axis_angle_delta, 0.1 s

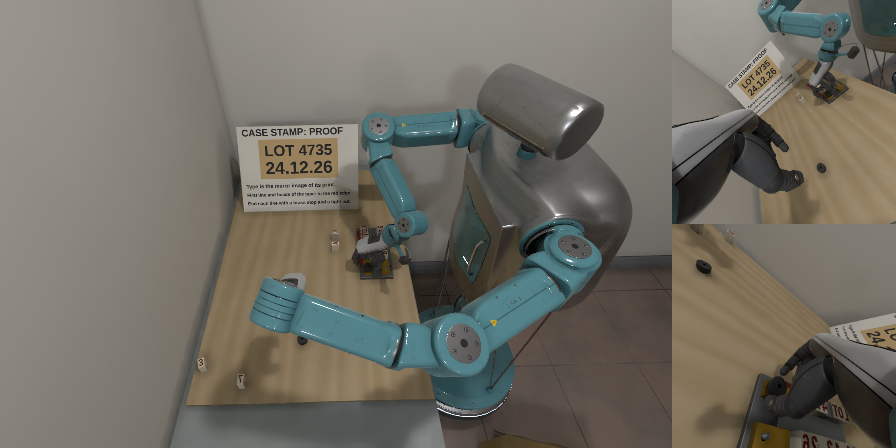R 411 -14 54, 0 0 -100, 96 -29 0, 23, tips 16 21 124, 15 73 125, 6 43 74. L 586 258 261, -2 2 -100, -6 100 2, 21, tips 15 -22 125, 15 -72 126, 7 -43 74. Base. Camera 513 650 925, -1 -70 -72, -100 3 -1

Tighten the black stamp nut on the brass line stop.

right position: -0.1 0.0 0.0; rotation: 0.00 0.01 1.00 29.3; gripper: 2.2; thumb: -0.1 0.1 0.0; index: 0.0 -0.1 0.0; middle: 0.0 0.0 0.0
left position: 0.0 0.0 0.0; gripper: 2.1; thumb: 0.0 0.0 0.0; index: 0.0 0.0 0.0; middle: 0.0 0.0 0.0
base: 0.0 0.0 0.0
